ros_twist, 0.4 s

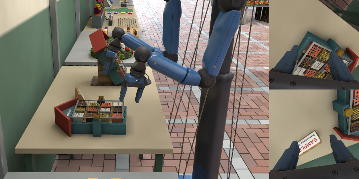R 380 -379 206, 33 -5 -94, 59 79 17, 70. L 462 17 196, 19 -15 -97, 97 -15 21, 70. Base. Camera 1204 1223 797, -50 -79 -36, -85 53 2

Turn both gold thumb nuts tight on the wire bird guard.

right_twist: {linear: {x: -0.010, y: -0.011, z: 0.007}, angular: {x: -0.03, y: -0.03, z: 0.09}}
right_gripper: {position: 0.070}
left_twist: {linear: {x: -0.134, y: 0.082, z: 0.028}, angular: {x: -0.21, y: -0.13, z: 0.71}}
left_gripper: {position: 0.070}
cmd_vel: {linear: {x: 0.000, y: 0.000}, angular: {z: 0.000}}
